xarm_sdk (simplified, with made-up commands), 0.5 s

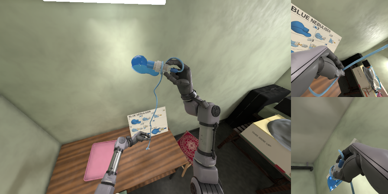R 611 -44 871, -15 89 44, 68 -23 69, 26, tips 14 25 125, 22 65 125, 5 68 126, -12 43 56, -28 40 51. L 623 20 303, -4 -99 -13, -97 0 25, 0, tips 15 -37 126, 21 -53 126, 5 -51 127, -12 -43 56, -28 -40 51. Base. Head 6 40. Camera 245 9 1028, 76 8 -64, 10 -99 0
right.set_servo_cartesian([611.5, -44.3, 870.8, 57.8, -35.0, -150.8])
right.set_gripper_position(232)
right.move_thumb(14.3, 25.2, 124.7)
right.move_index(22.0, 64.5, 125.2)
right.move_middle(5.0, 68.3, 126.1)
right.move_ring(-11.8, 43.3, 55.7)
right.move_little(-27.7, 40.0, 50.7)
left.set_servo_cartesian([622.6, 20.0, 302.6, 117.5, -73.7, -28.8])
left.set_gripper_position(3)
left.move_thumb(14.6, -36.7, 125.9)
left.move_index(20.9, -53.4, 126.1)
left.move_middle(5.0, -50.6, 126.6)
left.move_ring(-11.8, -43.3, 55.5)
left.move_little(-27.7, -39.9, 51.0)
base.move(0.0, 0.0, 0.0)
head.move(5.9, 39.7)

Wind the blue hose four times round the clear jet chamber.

right.set_servo_cartesian([562.9, -106.0, 860.9, 41.4, -44.2, -110.4])
right.set_gripper_position(103)
right.move_thumb(19.1, 61.7, 110.7)
right.move_index(21.1, 47.6, 119.3)
right.move_middle(5.0, 49.1, 117.9)
right.move_ring(-11.6, 43.3, 55.6)
right.move_little(-27.4, 39.7, 51.4)
left.set_servo_cartesian([613.9, 40.0, 299.9, 136.5, -71.5, -45.7])
left.set_gripper_position(0)
left.move_thumb(16.5, -54.9, 120.0)
left.move_index(19.9, -45.2, 123.1)
left.move_middle(5.0, -42.9, 122.7)
left.move_ring(-11.6, -42.7, 55.6)
left.move_little(-27.3, -39.2, 51.5)
base.move(0.1, 0.1, 0.0)
head.move(5.8, 39.8)
